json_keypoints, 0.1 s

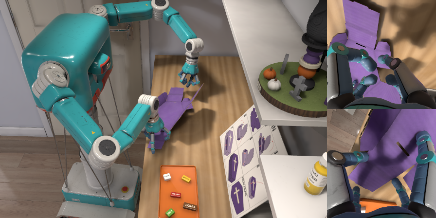R 408 -160 29, 16 5 -99, 98 -11 16, 61, tips 0 -37 118, 76 0 122, 0 37 118, -78 0 121. L 511 172 93, -8 -20 -98, 56 80 -21, 6, tips 0 0 123, 19 0 91, 0 -20 91, -20 0 91. Base. Camera 558 -1050 998, -10 74 -66, 99 14 1
{"right": {"points": [388.4, -166.5, 146.9, 368.4, -155.7, 22.4, 447.6, -164.6, 35.0], "thumb": [0.0, -36.7, 117.5], "index": [76.4, 0.0, 121.7], "middle": [0.0, 37.4, 117.7], "ring": [-77.7, 0.0, 121.1]}, "left": {"points": [521.4, 195.4, 210.5, 518.8, 182.3, 90.5, 504.0, 161.1, 96.1], "thumb": [0.0, 0.3, 122.8], "index": [18.9, 0.0, 91.2], "middle": [0.0, -19.5, 91.3], "ring": [-19.5, 0.0, 91.0]}, "base": [0.0, 0.0, 0.000]}

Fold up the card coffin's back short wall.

{"right": {"points": [388.4, -166.4, 147.2, 375.8, -156.4, 23.8, 440.5, -163.6, 34.2], "thumb": [0.0, -21.8, 111.7], "index": [77.0, 0.0, 121.5], "middle": [0.0, 15.8, 109.6], "ring": [-77.4, 0.0, 121.3]}, "left": {"points": [547.3, 194.6, 196.7, 545.5, 168.2, 78.9, 523.6, 155.0, 85.2], "index": [18.8, 0.0, 91.9], "middle": [0.0, -20.0, 91.3], "ring": [-19.6, 0.0, 90.9]}}
